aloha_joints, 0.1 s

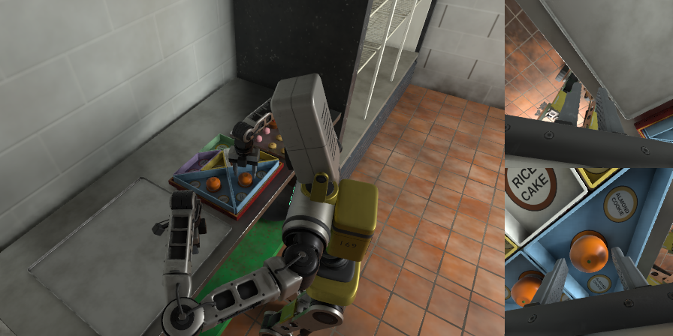R joints 108 63 -109 129 -85 83 -31, 339 -230 62, 0 0 -100, -100 -10 0, 61. L joints 95 48 -79 119 -80 101 97, 369 170 131, 0 0 -100, 43 -90 0, 22. Torso joints 417. Base. Camera 23 664 1031, 22 -68 -70, -96 -29 -1
[1.654, 0.845, -1.384, 2.070, -1.397, 1.761, 1.687, 0.20, 1.893, 1.100, -1.896, 2.247, -1.480, 1.453, -0.549, 0.56, 0.417, 0.000, 0.000, 0.000]

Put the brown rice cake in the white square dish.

[1.655, 0.844, -1.383, 2.070, -1.397, 1.761, 1.688, 0.20, 1.941, 1.146, -1.856, 2.240, -1.419, 1.521, -0.593, 0.56, 0.417, 0.000, 0.000, 0.000]
